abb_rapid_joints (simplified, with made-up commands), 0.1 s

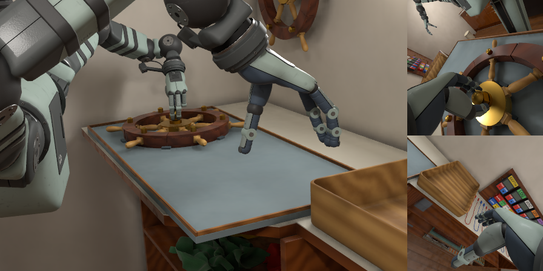R joints 170 65 45 95 83 -19 -68, 441 -410 241, 0 1 -100, 100 7 0, 81, tips 13 -10 103, 18 89 104, 3 90 105, -11 90 102. L joints 145 56 -27 60 -63 -87 -78, 378 513 66, 0 0 -100, -4 100 0, 25, tips 14 -19 104, 21 -56 106, 6 -57 105, -8 -36 47. Torso joints 628. Base. Camera 267 -1051 438, 11 96 -27, 99 -14 -7
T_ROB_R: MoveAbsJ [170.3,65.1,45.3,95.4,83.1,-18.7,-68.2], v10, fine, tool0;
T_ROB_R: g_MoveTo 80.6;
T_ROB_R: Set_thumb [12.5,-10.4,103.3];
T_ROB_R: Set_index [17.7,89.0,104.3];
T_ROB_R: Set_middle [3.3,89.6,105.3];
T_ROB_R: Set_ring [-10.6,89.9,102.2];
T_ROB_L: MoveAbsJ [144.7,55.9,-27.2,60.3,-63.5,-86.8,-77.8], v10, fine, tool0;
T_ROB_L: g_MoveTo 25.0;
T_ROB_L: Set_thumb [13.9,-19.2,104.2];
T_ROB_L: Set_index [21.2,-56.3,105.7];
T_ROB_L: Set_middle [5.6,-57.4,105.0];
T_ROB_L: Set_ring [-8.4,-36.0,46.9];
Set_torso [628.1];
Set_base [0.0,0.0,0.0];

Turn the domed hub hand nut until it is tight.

T_ROB_R: MoveAbsJ [170.3,65.0,45.3,95.4,83.0,-18.6,-68.2], v10, fine, tool0;
T_ROB_L: MoveAbsJ [135.5,56.0,-11.9,54.2,-56.0,-105.6,-99.4], v800, fine, tool0;
T_ROB_L: g_MoveTo 10.3;
T_ROB_L: Set_thumb [12.7,-34.0,100.7];
T_ROB_L: Set_index [19.4,-47.7,103.3];
T_ROB_L: Set_middle [5.4,-50.6,102.6];
T_ROB_L: Set_ring [-8.4,-36.0,46.8];
Set_base [0.0,-0.1,0.0];
